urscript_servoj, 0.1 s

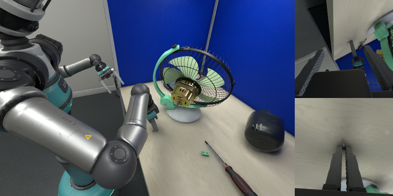R joints 60 41 -77 113 -128 84 -118, 409 -99 14, 27 4 -96, -13 99 0, 6. L joints -34 40 33 131 -81 73 -86, 273 200 97, 39 -75 -53, 89 17 42, 80. Torso joints 158. Camera 256 -515 507, 22 78 -58, 95 -30 -3
servoj([1.0418, 0.7166, -1.3427, 1.9804, -2.2258, 1.4741, -2.0512]) # right
rq_move(235) # right
servoj([-0.5900, 0.6941, 0.5773, 2.2894, -1.4176, 1.2680, -1.4970]) # left
rq_move(0) # left
set_torso([0.158])

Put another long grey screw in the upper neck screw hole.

servoj([1.0393, 0.7108, -1.3281, 1.9752, -2.2101, 1.4912, -2.0014]) # right
rq_move(255) # right
